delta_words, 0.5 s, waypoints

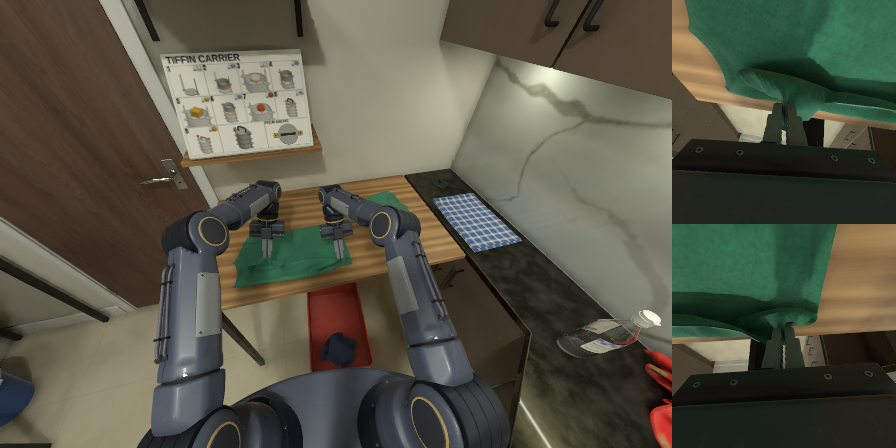R 13 674 495, 14 86 -50, 96 0 26, 3. L -241 641 473, -9 87 -48, 98 17 12, 5. Base. Head -7 46. Camera 723, 0 72 70, 100 0 0

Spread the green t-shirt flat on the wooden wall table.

R right 5 up 8 near 19 tipaway 0 close 3 L right 10 up 28 near 36 tipnear 1 ccw 14 tipleft 8 open 2 B500500500
